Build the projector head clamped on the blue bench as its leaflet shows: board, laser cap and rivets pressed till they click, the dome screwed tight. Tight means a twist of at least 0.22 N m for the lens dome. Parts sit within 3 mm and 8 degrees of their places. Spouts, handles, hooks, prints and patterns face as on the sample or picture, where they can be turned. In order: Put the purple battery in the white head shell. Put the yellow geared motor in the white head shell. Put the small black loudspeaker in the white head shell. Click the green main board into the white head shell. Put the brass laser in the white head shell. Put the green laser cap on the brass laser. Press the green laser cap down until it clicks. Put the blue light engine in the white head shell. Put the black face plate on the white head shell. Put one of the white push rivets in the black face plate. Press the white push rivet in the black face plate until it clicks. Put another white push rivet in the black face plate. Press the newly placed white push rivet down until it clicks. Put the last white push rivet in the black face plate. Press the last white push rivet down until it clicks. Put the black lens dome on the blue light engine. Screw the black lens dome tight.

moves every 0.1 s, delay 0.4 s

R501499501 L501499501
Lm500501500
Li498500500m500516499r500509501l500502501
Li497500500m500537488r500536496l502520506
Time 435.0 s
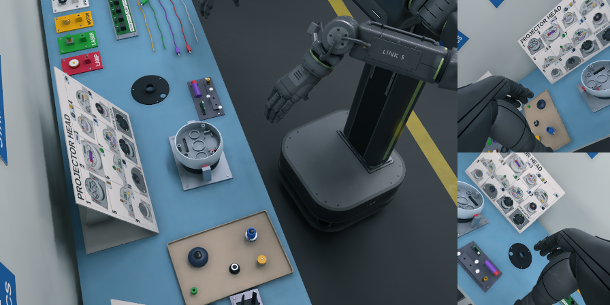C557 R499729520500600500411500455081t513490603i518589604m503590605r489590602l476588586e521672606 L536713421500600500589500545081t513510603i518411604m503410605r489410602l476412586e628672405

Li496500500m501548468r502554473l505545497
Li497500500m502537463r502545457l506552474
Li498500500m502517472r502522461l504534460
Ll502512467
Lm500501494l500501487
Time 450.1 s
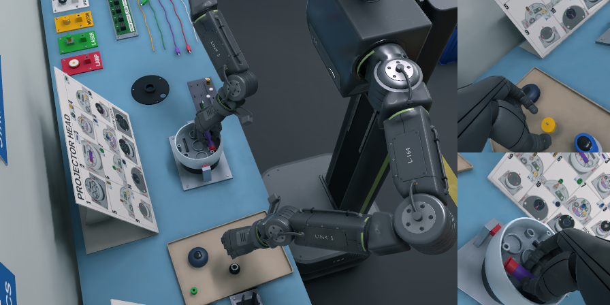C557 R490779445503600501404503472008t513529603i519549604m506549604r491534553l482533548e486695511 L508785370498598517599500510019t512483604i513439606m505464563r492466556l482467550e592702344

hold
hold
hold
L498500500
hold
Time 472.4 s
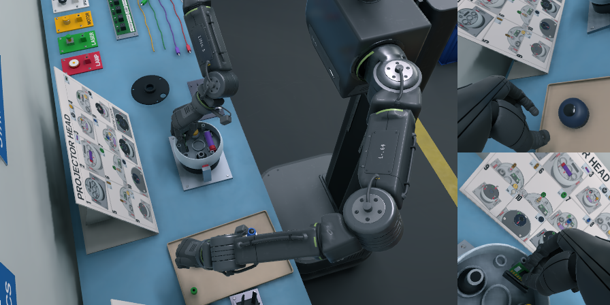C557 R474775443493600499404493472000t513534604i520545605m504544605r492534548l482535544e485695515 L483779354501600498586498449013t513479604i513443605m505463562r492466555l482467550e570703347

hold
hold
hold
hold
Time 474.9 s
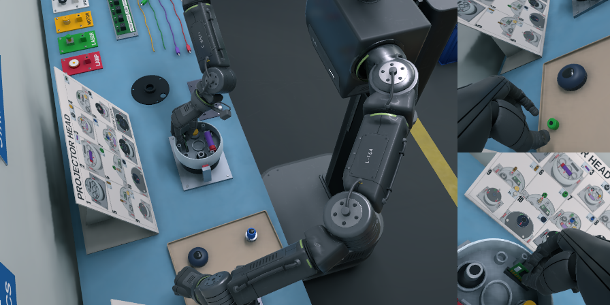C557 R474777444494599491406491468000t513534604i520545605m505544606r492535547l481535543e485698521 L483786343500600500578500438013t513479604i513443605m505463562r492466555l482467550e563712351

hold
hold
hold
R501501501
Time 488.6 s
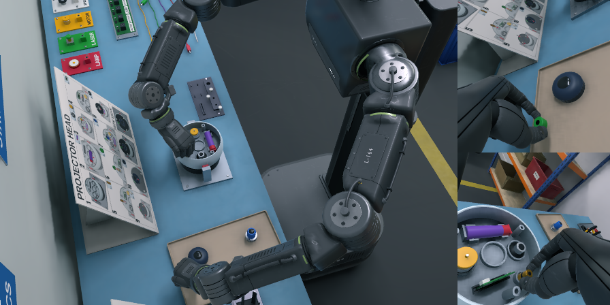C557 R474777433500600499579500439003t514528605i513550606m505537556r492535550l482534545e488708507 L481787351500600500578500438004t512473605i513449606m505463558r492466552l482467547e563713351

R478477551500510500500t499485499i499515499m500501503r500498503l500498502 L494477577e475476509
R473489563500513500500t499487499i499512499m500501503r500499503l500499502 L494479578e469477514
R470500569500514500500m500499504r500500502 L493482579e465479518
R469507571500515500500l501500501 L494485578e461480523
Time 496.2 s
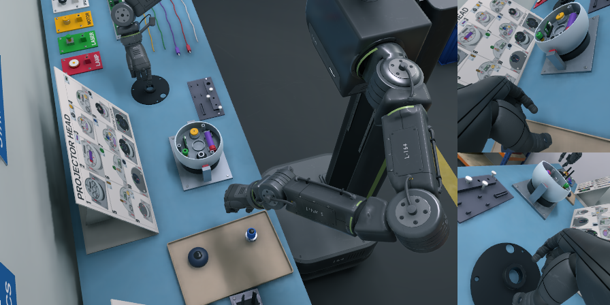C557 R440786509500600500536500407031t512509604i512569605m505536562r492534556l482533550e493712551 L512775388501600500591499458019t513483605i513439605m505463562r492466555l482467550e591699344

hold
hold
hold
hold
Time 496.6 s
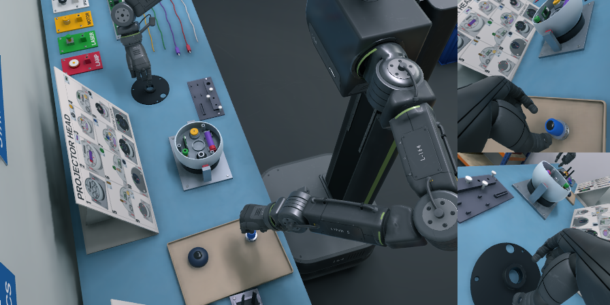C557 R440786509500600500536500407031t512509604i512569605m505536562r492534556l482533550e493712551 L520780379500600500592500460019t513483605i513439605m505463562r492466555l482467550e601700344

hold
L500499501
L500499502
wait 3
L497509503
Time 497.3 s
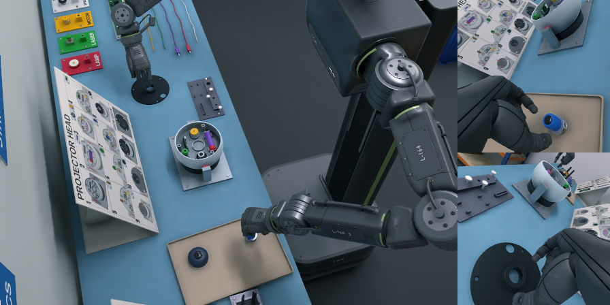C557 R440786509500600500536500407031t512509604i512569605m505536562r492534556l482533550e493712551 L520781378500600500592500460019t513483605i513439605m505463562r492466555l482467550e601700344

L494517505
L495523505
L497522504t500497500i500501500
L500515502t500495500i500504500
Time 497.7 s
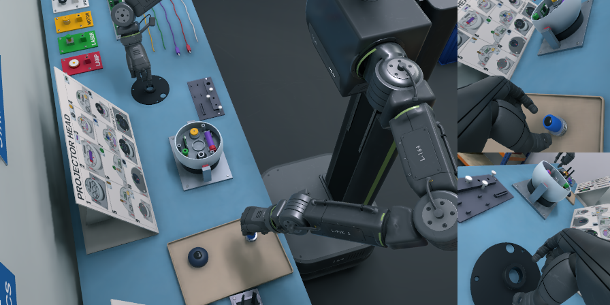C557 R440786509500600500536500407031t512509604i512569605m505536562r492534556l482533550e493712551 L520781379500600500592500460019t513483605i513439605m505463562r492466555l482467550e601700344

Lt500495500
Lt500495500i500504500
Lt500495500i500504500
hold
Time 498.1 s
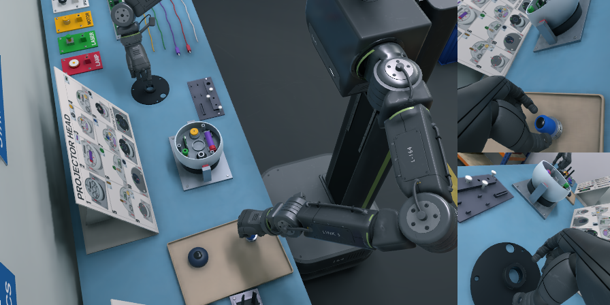C557 R440787509500600500536500407031t512509604i512569605m505536562r492534556l482533550e493712551 L518788380500600500592500460019t513482605i513439605m505463562r492466555l482467550e594701344

Li500504500
Lt500496499i500503499
Lt501492497i501507498m500500498r499500498l500500499
Lt501489496i501509497m500500497l501500498
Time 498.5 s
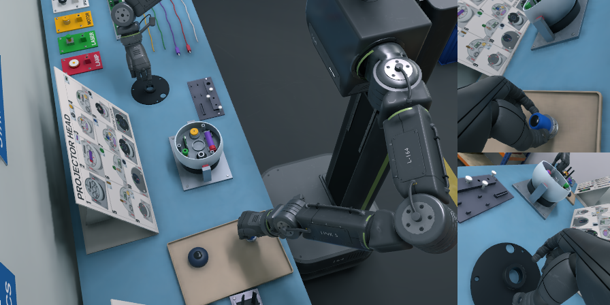C557 R440786509500600500536500407031t512509604i512569605m505536562r492534556l482533550e493712551 L518790380500600500592500460011t513476605i513443605m505463562r492466555l482467550e593702344

L501498501r500500497
L498490505i501510498m500500497l501499498
L494480512t500491498m500500497r500500498l501500498
L487471525r500500498
L480465537i501510497m500500497r500500498l500500498
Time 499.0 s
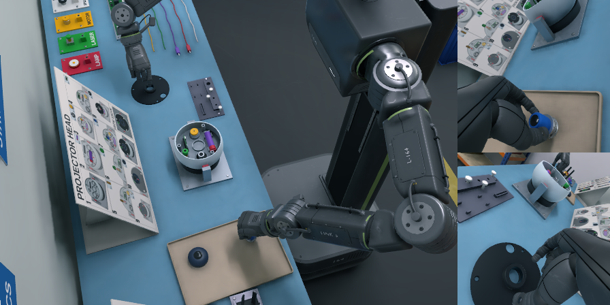C557 R440787509500600500536500407031t512509604i512569605m505536562r492534556l482533550e493712551 L518790380500600500592500460008t513475604i513444605m505463561r491466554l482467549e593702344

L473464548
L470464554t501490497m500500498r500500498l500500498
L468466557m500500498r500500498l500500498
L468468558e439494511
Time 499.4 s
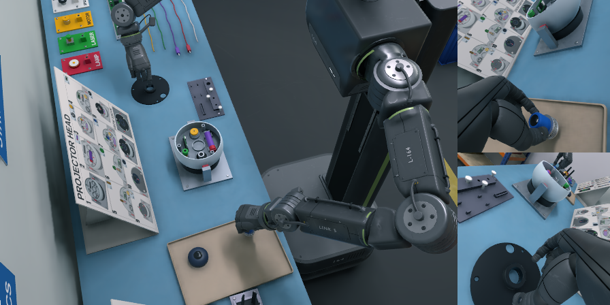C557 R440786509500600500536500407031t512509604i512569605m505536562r492534556l482533550e493712551 L516784384500600500592500460008t513475604i513444605m505463557r492466551l483467546e593701344

L467471559
L467474560m500499499r500499499l500499499
L466479561
L467485561e436500536
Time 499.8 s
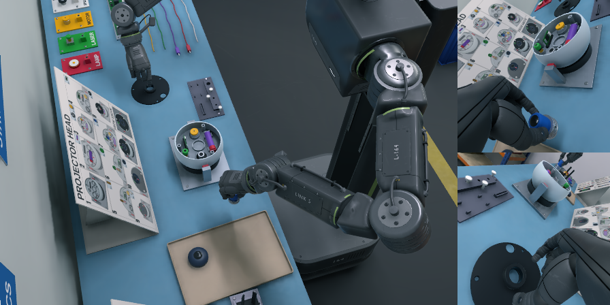C557 R440787509500600500536500407031t512509604i512569605m505536562r492534556l482533550e493712551 L506772402500600499592499460008t513475604i513445605m505463555r492466549l482467544e578701345

L469497557e442503539
L474508549501500501500r499499499l500499500e453508537
L483520533
L492527516
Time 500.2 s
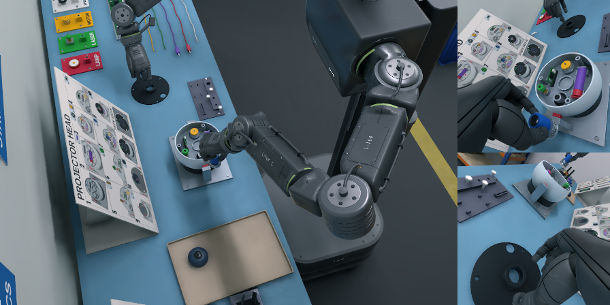C557 R440787509500600500536500407031t512509604i512569605m505536562r492534556l482533550e493712551 L494762423500600499592499460009t513474604i513444605m505462553r492466548l482466543e555699353

L498527504
L501522500
L501513499
hold
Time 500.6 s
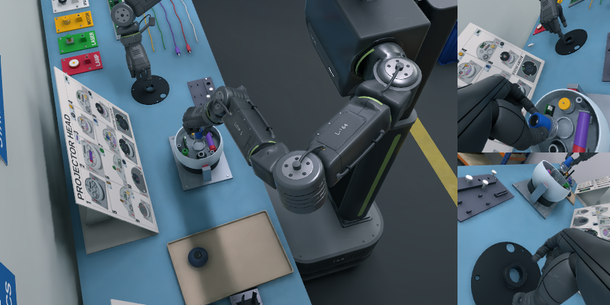C557 R440787509500600500536500407031t512509604i512569605m505536562r492534556l482533550e493712551 L484764441501600500592499460009t513474604i513444605m505462553r491465547l482465543e537701366

hold
hold
hold
hold
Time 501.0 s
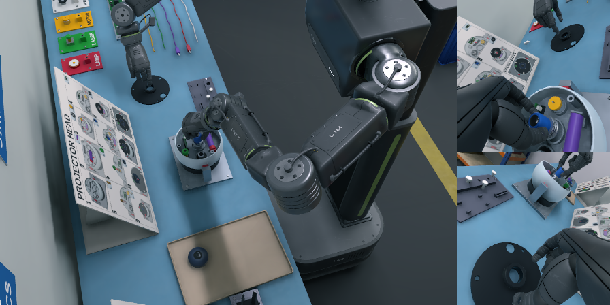C557 R440787509500600500536500407031t512509604i512569605m505536562r492534556l482533550e493712551 L483772443500600500592500460009t513474604i513444605m505462553r491465547l482465543e536707368

hold
L502499498
hold
hold
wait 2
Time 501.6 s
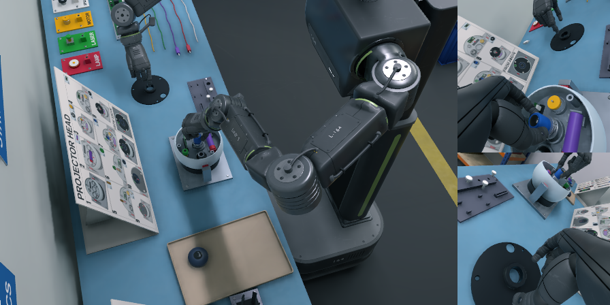C557 R440787509500600500536500407031t512509604i512569605m505536562r492534556l482533550e493712551 L483772443500600500592500460009t513474604i513444605m505462553r491465547l482465543e536707368

R504508496 L502501500
R507517493 L503503500
R507523493 L502505500
R504522496 L500505499
R502515499 L500505499
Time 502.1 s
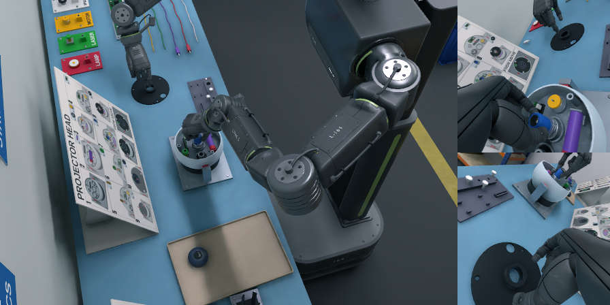C557 R440787509500600500536500407031t512509604i512569605m505536562r492534556l482533550e493712551 L483772442500600500592500460009t513474604i513444605m505462553r491465547l482465543e537707367

L501505500
L502504500
hold
hold
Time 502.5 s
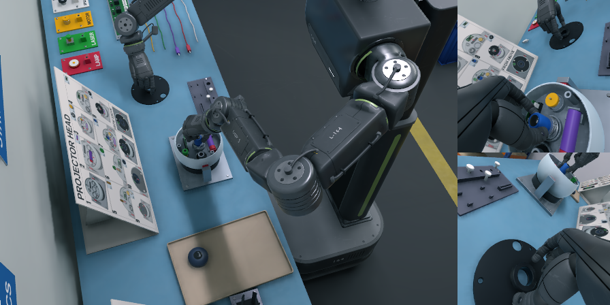C557 R442794507500600500536500407031t512509604i512569605m505536562r492534556l482533550e493716549 L483774442500600500592500460009t513474604i513444605m505462553r491465547l482465543e537708367

Lt500491497i502510497r500499500
hold
hold
hold
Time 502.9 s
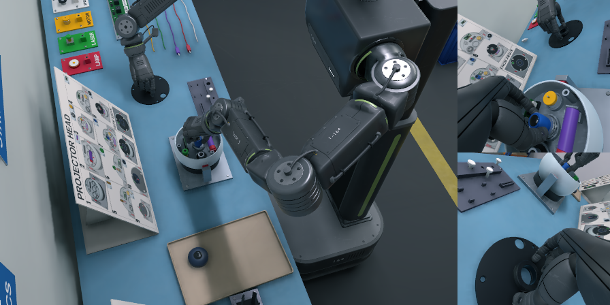C557 R442796507500600500536500407031t512509604i512569605m505536562r492534556l482533550e493717548 L483776442500600500592500460009t513474604i513444605m505462553r491465547l482465543e537709368

R502499498
hold
R502499498
hold
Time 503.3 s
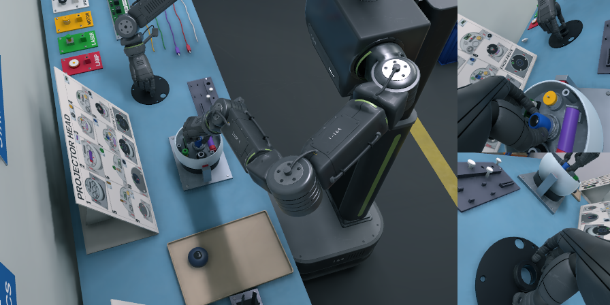C557 R442796507500600500536500407031t512509604i512569605m505536562r492534556l482533550e493717548 L483776442500600500592500460009t512475604i513445605m505462553r491464547l482465543e537709368

R502498499
hold
hold
Rt500505500i500495500
Rt500506500 Lt501491498i501508498
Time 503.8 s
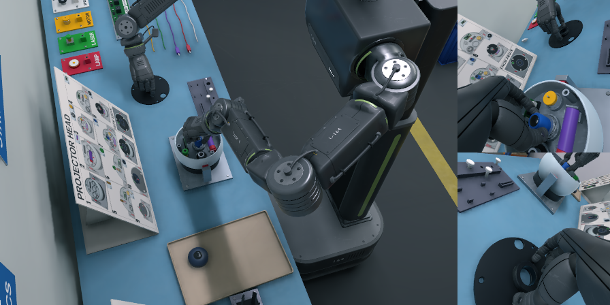C557 R442796506500600500536500407031t512509604i512569605m505536562r492534556l482533550e493717548 L483776442500600500592500460009t512475604i514445605m505462553r491464547l482465543e537709368

Ri500495500
Rt500504500i500495500
Rt500499500i500495500
Ri500495500
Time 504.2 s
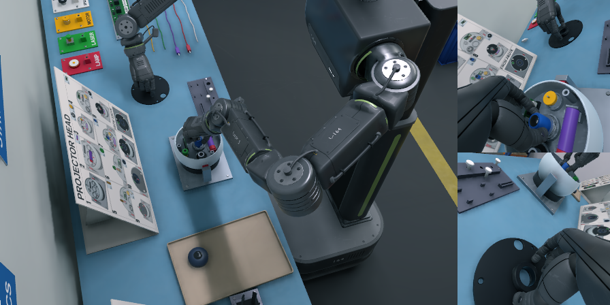C557 R442795506500600500536500407028t512511604i512567605m505536562r492534556l482533550e493717548 L483776442500600500592500460009t512475604i514445605m505462553r491464547l482465543e537709368

Rt500501500i500499500
Rt501506500i501495499m500500499r500500499l500500499
Rt501511499i501492498m500500497r500500497l500500498
Rl501500498
R502495499i501491499m500500497l501500498 Lt501495499i500505499
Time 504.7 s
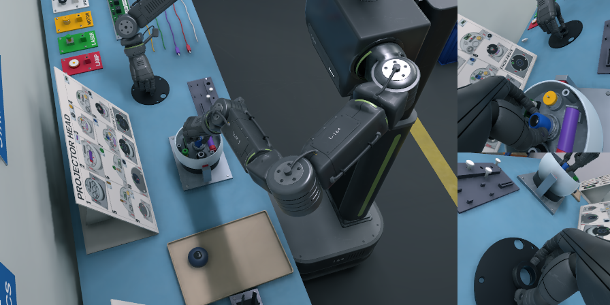C557 R442795506500600500536500407024t512513604i512562605m505536562r492534556l482533550e493717548 L483776442500600500592500460009t512475604i514445605m505462553r491464547l482465543e537709368

R503485497500502501500m500500497r500500498l501500498e499489507 Lt500499500i500501500
R507474491500507501500r500500498l500500498e502479518 Lt500501500i500499500
R514463480500519500500m500500497r500500498l500500498e506467530 Lt500501500i500498500
R522457468500531500500e510462536 L502495500t500502500i500498500
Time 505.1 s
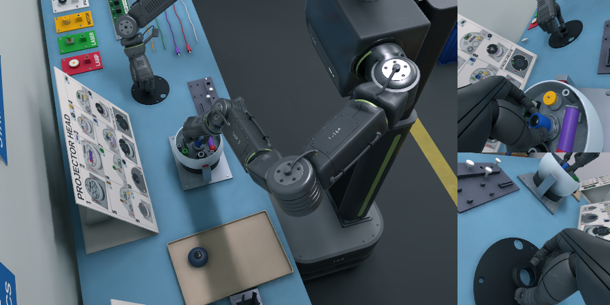C557 R442795506500600500536500407021t513515604i513560605m505536560r492533553l482533548e493717548 L483776442500600500592500460009t512475604i514445605m505462553r491464547l482465543e537709368

R530457457500541500500m500500497r500500498l500500498e511457532 L502485500
R532463455499541500500e505455517 L502478497500499500500t500503500i500497500
R527473462498533500500 L501481493500497500500t500510500i500491500m500501504r500501504l501502502
R520483471498523500500m500501499r499501498l500501499 L501488489500496500500t501516500i500485500m500500505r500501503l500501502
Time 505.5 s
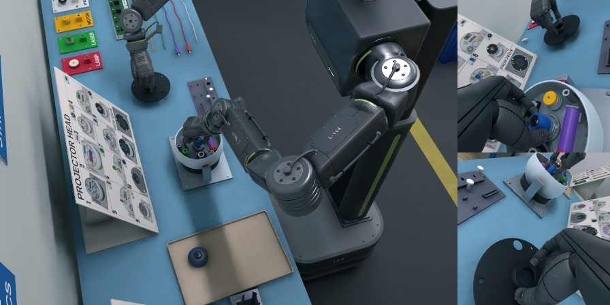C557 R444786502499600501523501403021t513515604i513560606m505536556r492533551l482533546e494710554 L483776442500600500592500460012t512477604i513443605m505462553r491464547l482465543e537709368

R516489477498517500500 L501493487500495500500t500517500i499484500m500500505r500502506l500502505
R514491480499516500500 L501494487500495500500t500512500i499490500m500500505r500500503l500501503
R514490482500515499500e492461468 L502493486500495500500m500501504r500500503
R517490480500516498500m500501499r500501499l500501499e496479482 L503493483500493500500i500499500m500501503r500500502l501500501
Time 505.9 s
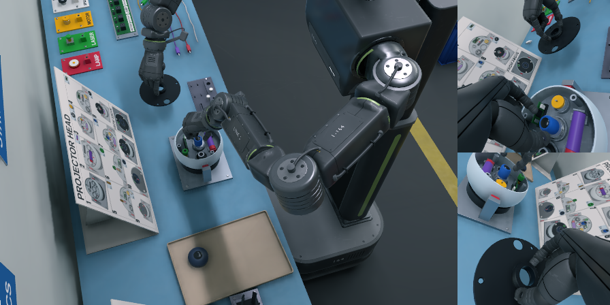C557 R454775488499600501478501402021t513515604i513560606m505536554r492533549l482533544e496695562 L483769441500600500592500462020t512482605i513437605m505463555r491465549l482466544e537705366

R523489472500522498500 L503496471500484500500l501500501
R526487464500530500500e496540507 L503499459500475500500m500500501l500500501e518499485
R526485457499537502500e490539489 L504503448500467500500r500500501l500500501
R529484449499543503500 L504506438499461500500l500500502
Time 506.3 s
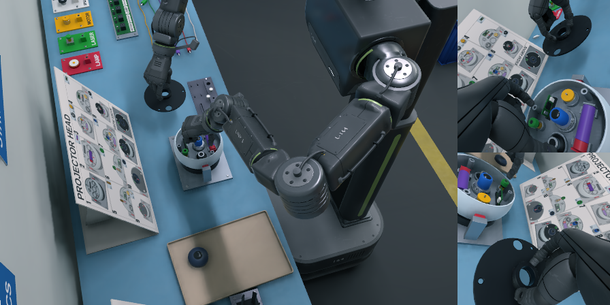C557 R458772481499600501460500408022t513515604i513560606m505537553r491534548l482534544e493681553 L483767436500600500595500467041t512497605i512424605m505463561r492465553l482467547e540704364

R534486443498545502500e479516435 L504511431499457500500
R537491441498546501500e482508413 L505514428500455500500r500501501
R535497447499540501500e490498408 L505516428500454500500
R529504459500529501500e498493420 L505519430499454500500e508499495
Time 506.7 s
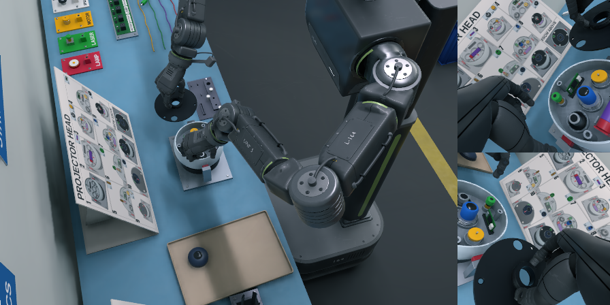C557 R467768468501600502430502428022t513515604i513560606m505538552r492535547l482535543e492689553 L484767422500600501600500498041t512497605i513424605m505463562r492466554l482467549e546704359

R521508472500517501500e503493442 L505520432499455500500e499488499
R512512485e504496464 L504521436499457500500e491482503
R506511494e503499481 L503521444499462500500e489487505
L502520455498471500500e492497504
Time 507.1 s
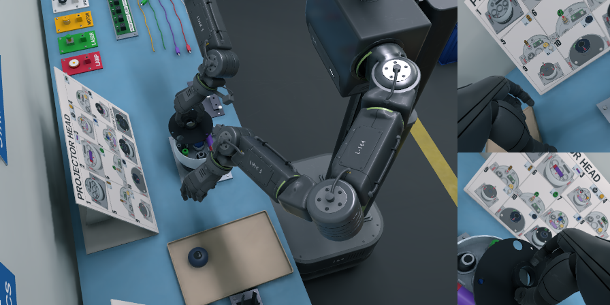C557 R479765447500600500404500473022t513515604i513560606m505538552r492535547l482535543e485693526 L485772396500600501586499551041t512497605i513424605m505463562r492466556l482467550e554707354

L502518467499481500500e495503503
L502516480
L501512489
L501506496499499500500
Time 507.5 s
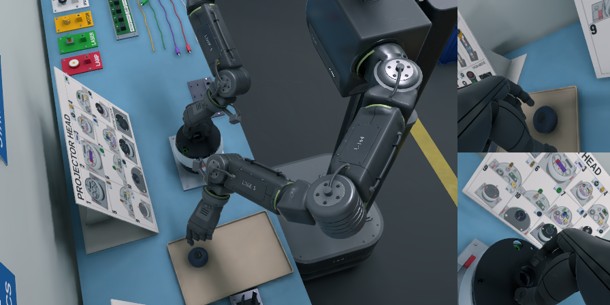C557 R483769442499600500401499483022t513515604i513560606m505538552r492535547l482535543e486691510 L486780374500600501551499586041t512497605i513424605m505463562r492467556l482467550e554702354

hold
hold
hold
hold
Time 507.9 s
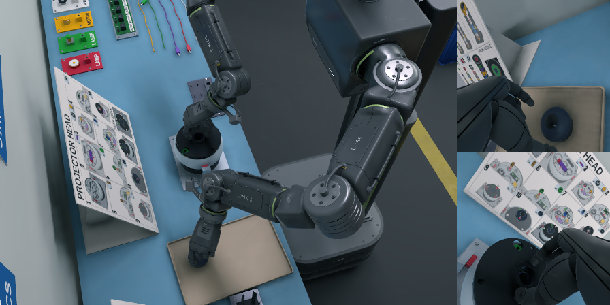C557 R483770441500600500401500483022t513515604i513560606m505538552r492535547l482535543e486691510 L486786366500600501540499592041t512497605i513424605m505463562r492467556l482467550e553704354

hold
R500500502 L500499503
hold
R500500503500501500500
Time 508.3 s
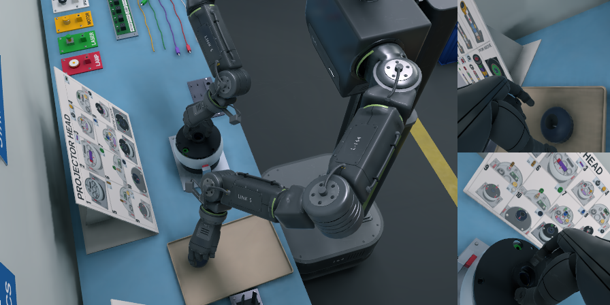C557 R483770441500600500401500483022t513515604i513560606m505538552r492535547l482535543e486691510 L486786366500600500540500592041t512497605i513424605m505463562r492467556l482467550e553704354

hold
hold
hold
R501498501499500501500e500496500
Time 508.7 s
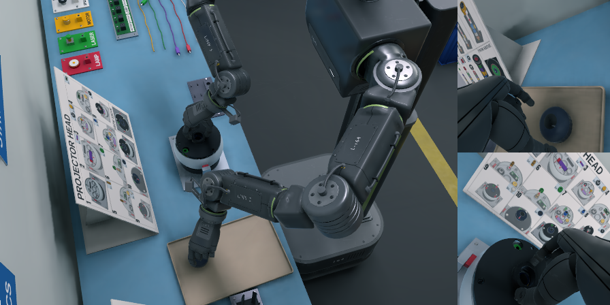C557 R483770442500600500401500483022t513515604i513560606m505538552r492535547l482535543e486691510 L486786367500600500540500592041t512497605i513424605m505463562r492467556l482467550e552704354

R500498502497501501500e501493498
R500500502e501493498
R500503502e501494497
R501505502e501498496
